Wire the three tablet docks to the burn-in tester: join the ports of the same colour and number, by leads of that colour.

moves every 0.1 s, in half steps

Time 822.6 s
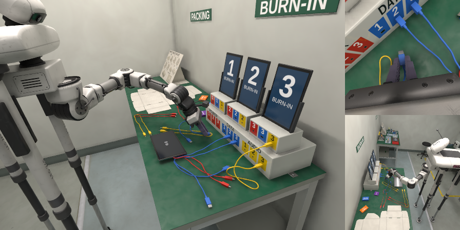C526 R529625445549587495489500401014e431563505

R531506500500420500500
R534514499500450500500
R531516500500476500500
R517510501
R506502499e496576499
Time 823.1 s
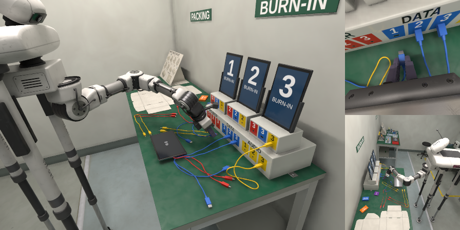C526 R537627445548587515530500404014e443566497

hold
hold
hold
hold
R511496506502500494500
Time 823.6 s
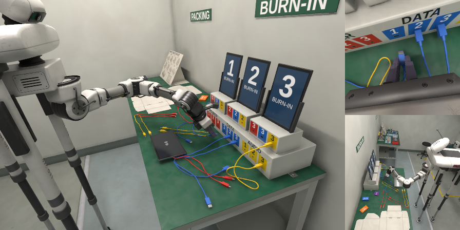C526 R537627445548587515529500404014e443575497

R522492511505500488500
R528492513
R528496510
R523498506
R519500505
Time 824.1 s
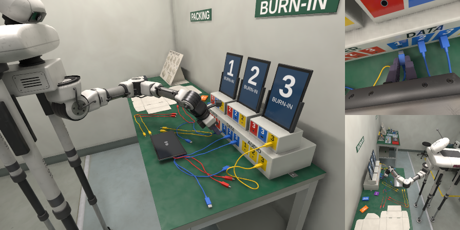C526 R543626448552584516529500404014e444575496

R515500504
R513500503
R510500503e505496497
R512498505e504492498
R513498506
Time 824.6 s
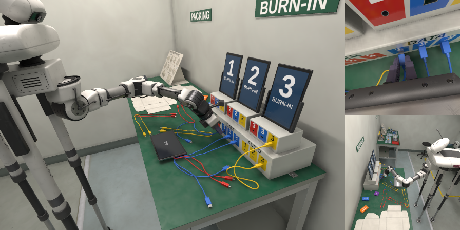C526 R546626448552584516529500404014e445575495

R516498506
R519500505
R521500507
R525500507
R522500508
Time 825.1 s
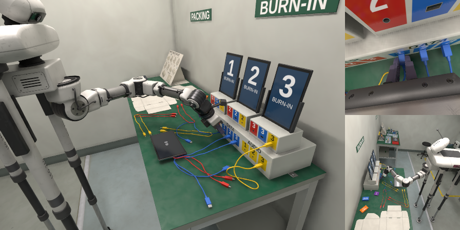C526 R547626449550585516530501404014e447574494

R522500508
R522500508501500493500
hold
hold
R510500503
R500500500
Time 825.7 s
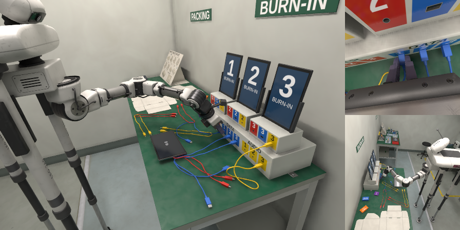C526 R547626449551584516530500405014e447575494

R497500500
hold
R497498500
hold
R497498500500500500510
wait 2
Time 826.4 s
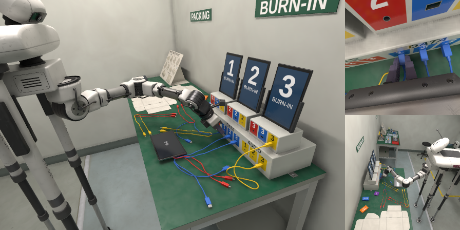C526 R547626449553583516529500404014e446575495

hold
hold
hold
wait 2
R489484494
R480468484e500474503
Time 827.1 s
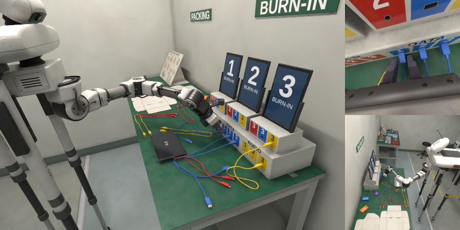C526 R546624448553583516529500404024e445575495

R469456462500496503500e507470498
R464454437500492503500e526472480
R467462408500486503500e547478461
R472474392499482504500e564482444
R477488383499478504500
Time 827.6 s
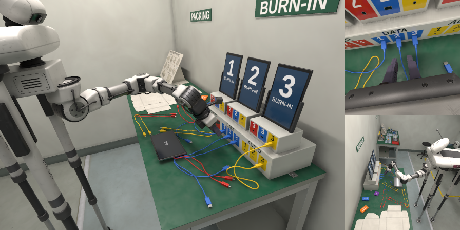C526 R538615427549585521540500408024e454568489

R481498381499478504500
R487506381497478503500e570504408
R490516383497480503500e564504403
R495530392500484503500e553512407
R498542408500488503500e541526415
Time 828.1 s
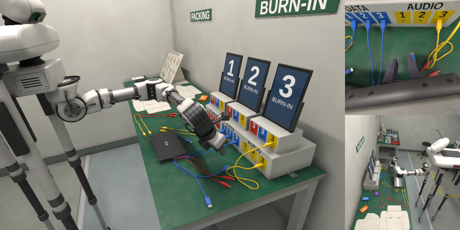C526 R535618400542586528554500416024e471570465

R504544441e523522447
R506540474
R505526494
hold
hold
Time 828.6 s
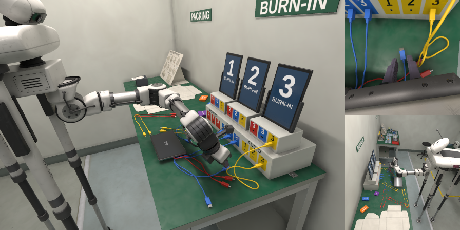C526 R536626392541586529556501417024e475574457

hold
R504502501492502509500
R507504504485504519500
R509506505483504524500
R507508504484506526500
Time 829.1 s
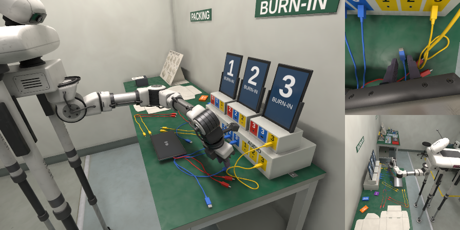C526 R538627393530593519554500416024e474576458

R506510502484506526500
R505510504484506526500e500510497
R506512505484504526500e500506497
R506514505485504524500
R503514503490504515500
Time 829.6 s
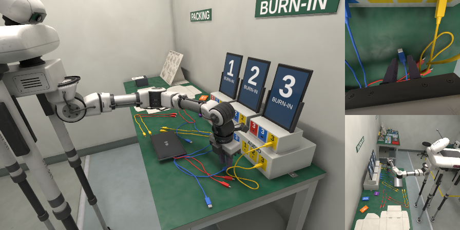C526 R539630394509599505551500414024e474579458

R500512500
R498512499
R498514499
R498514499
R497512497
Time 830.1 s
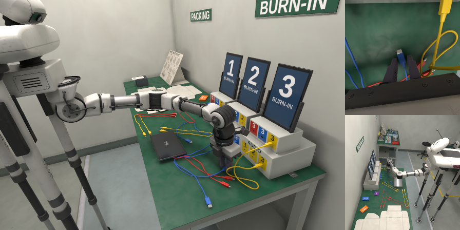C526 R539633394508600504550500413024e473581457

R498508499
hold
R500502500
R500500500500500500476
hold
R500500500
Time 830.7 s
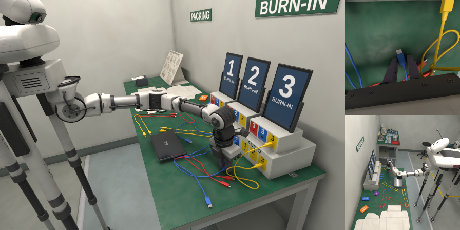C526 R539634393508600504550500413020e473581457

hold
hold
hold
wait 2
R499480502
R501454506
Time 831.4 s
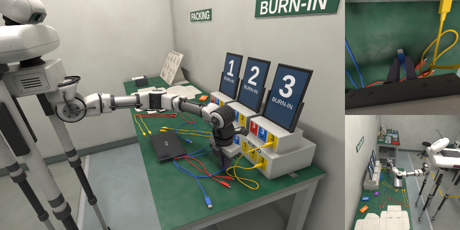C526 R539632394508600504550499413014e473581457

R500422518501504498500e501460511
R501404534504510495500e495448525
R499400561504514493500e485444547
R498410584505518491500e471456564
R499428605506518489500e461466576
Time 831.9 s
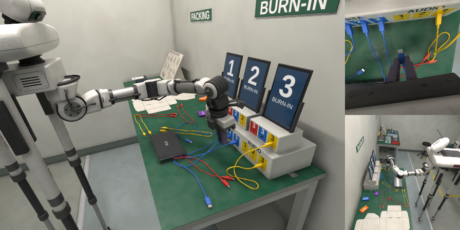C526 R538608408515599506540500408014e470570467

R503448613505518488500e452472580
R513474617504516493500
R526484607502512494500
R535498578501508496500
R536504548
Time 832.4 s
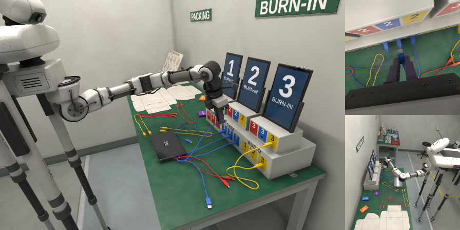C526 R543603433522597506529499404014e460567482

R523504522
R509502508
hold
hold
R517506504
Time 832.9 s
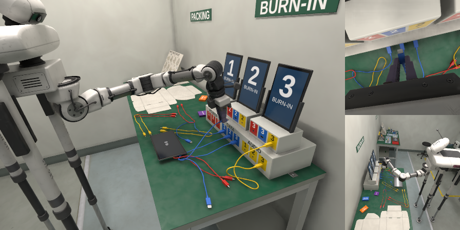C526 R546603435522597506529500404014e461567481

R534512509
R535512511
R526508509502500501500e513492485
R513504506
hold
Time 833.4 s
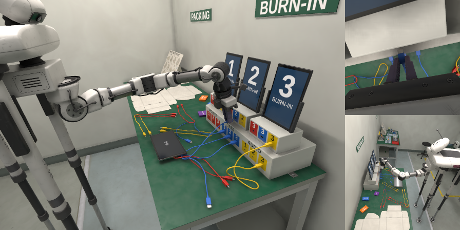C526 R552606437521598507529501404014e464566477

hold
hold
R502500501
R504500501
R507500501
R507498501
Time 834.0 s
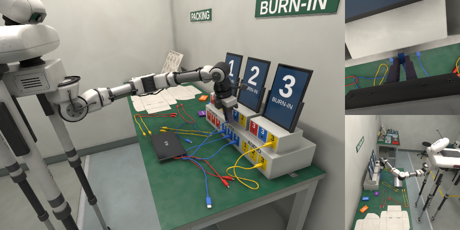C526 R553606438521598507529501404014e464566477

R506498502
R507500504
R507500504
R507500501
R500500500
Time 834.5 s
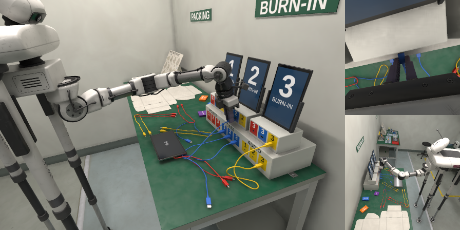C526 R554606438520598507529501404014e465566476

hold
hold
hold
hold
hold
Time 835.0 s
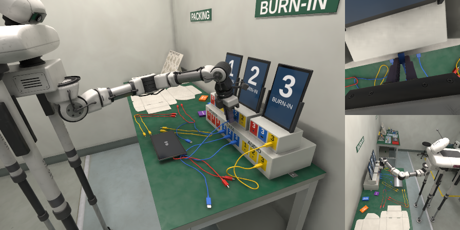C526 R554606438521598507529501404014e464566476

R496494499
R493488496
R494488498
R500490500
R506496502
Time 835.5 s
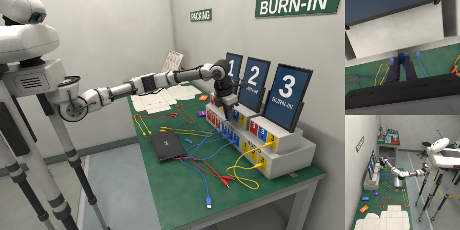C526 R553603438521598507529501404014e464565477

R509498502
R509500502
R507500504
R509498502
R509498502
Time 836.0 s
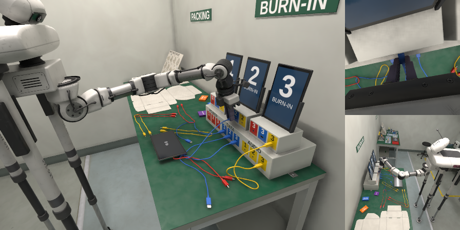C526 R555603438520598507529501404014e465565475

hold
hold
hold
R509500502
R515500504
R516500506
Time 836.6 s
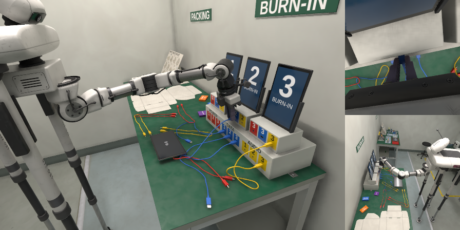C526 R556603438520598507529501404014e466565474

R518500507
R518500507500498497500
R521500507
hold
R522500508501500493500
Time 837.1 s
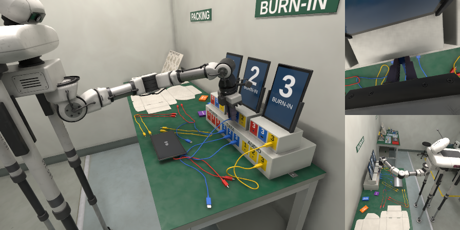C526 R556603438517598506530501405014e467565473

hold
hold
R509500505
R499500502
R497500500
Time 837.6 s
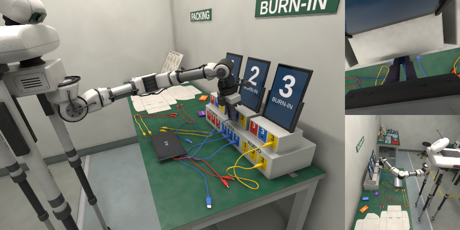C526 R556603439520598506530500404014e466565474

hold
hold
R497500500500500500510
hold
hold
hold
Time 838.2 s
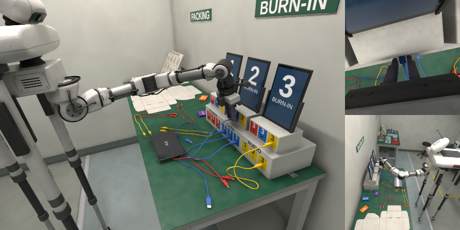C526 R556603439521598506530500404024e465566475

R500500500
hold
hold
hold
R492482504
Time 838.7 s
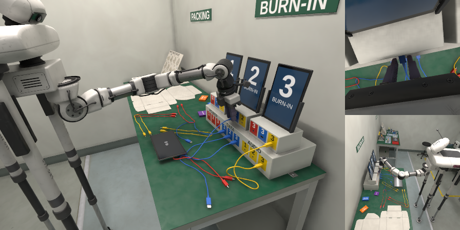C526 R556603439521598506530500404024e465566475

R481464510
R460452529501502498500e471478538
R440456551501504498500e448478563
R423470574501508496500
R417484585501512493497
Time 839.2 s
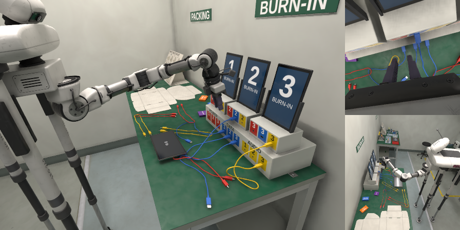C526 R544594448523597507527500404024e455562487

R416502589502516491500
R418512591500518490500e390528580
R418520591502518488500
R418524591502518488500
R422528589502520488500
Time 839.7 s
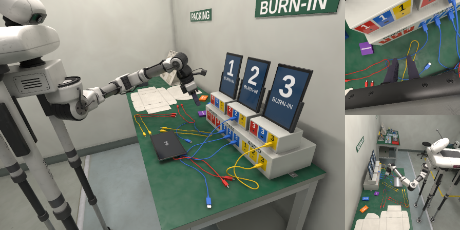C526 R522597471534594504512500401021e427571507

R425534588500520490500e377552536
R425536588499518489500e373552525
R425538588499518489500e375552514
R426542587499518489500
R428546588499518489500
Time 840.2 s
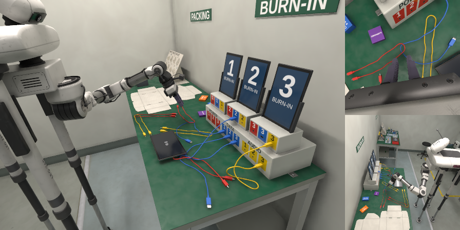C526 R501607496545589497493500400021e395585512

R429548587499518489500
R432552586499516492500e410550478
R438556579499510494500e424540476
R447556571500506497500
R465552549
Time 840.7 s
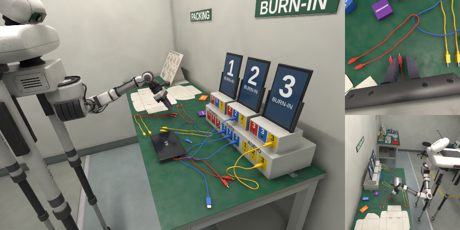C526 R484621516549587491483500402021e373599506

R484544529
R497526510
R499510504
hold
hold
R507514498500506500500
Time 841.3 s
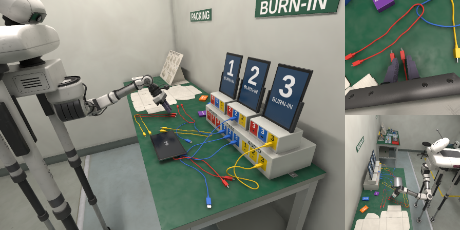C526 R483626519549587491483500402021e371602504

R514528496501512498500
R517536496
R513532497
R507524498e501504498
R503516500
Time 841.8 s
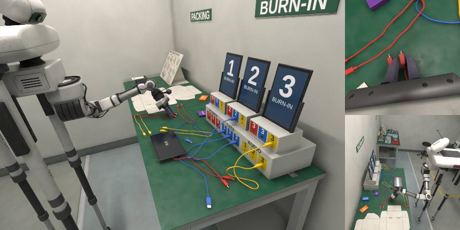C526 R486633518549586489477500403021e373605503

R500510500
R501508498
hold
R500504500
R500504500499500502479
hold
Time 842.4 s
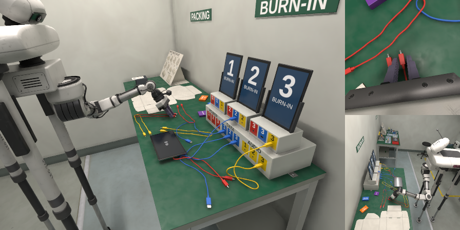C526 R486635518549586489478501403021e373605503

hold
hold
hold
hold
hold
hold
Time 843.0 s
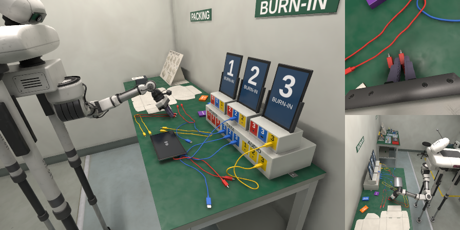C526 R486635518549587489478500403011e373605503

R504484493
R511462483500498500500
R529444464500490500500
R545440442500480500500
R562452419500468500500e556478517
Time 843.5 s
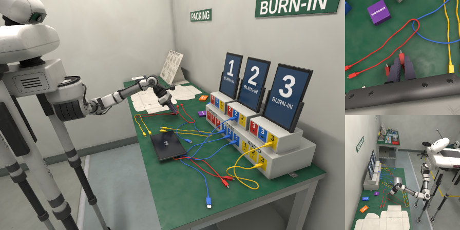C526 R493624509550587494487500401011e378601506

R570468408500458500500e571482514
R579488404500454500500e590488510
R582502409500454500500
R585516422500460500500
R583526436498470499500
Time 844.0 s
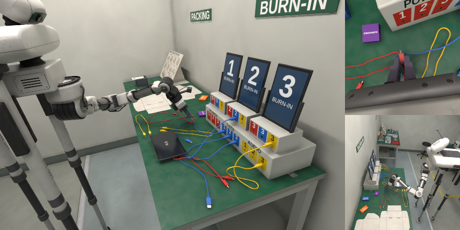C526 R515623487548587513525500403011e402599507

R570530462498482499500
R551528485
R527516499e519498495
hold
R500500500
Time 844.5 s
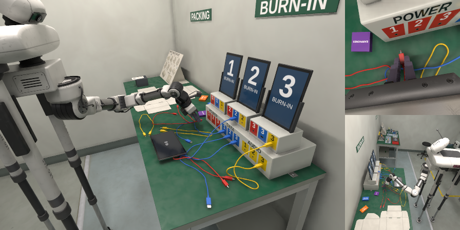C526 R524627484548587515530500405011e414599505

hold
R502500501
R511494506501500498500
R522490511503500497500
R528492510
R528498510
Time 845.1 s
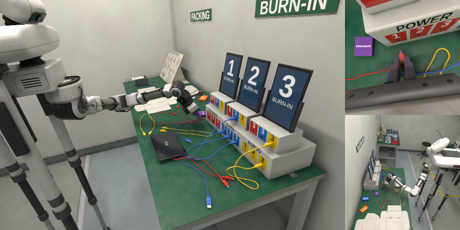C526 R527626485549586516530500405011e416598504

R523498506
R519500505
R515500504
R512500505
R512500505
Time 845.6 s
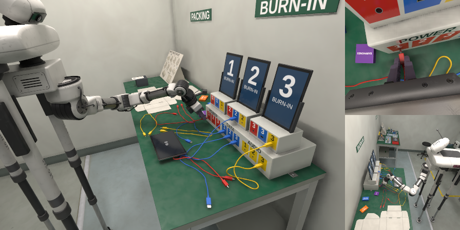C526 R532626487549586516530500404011e420598503

R512500505
R513500503
R513500503
R515500504
R518500507
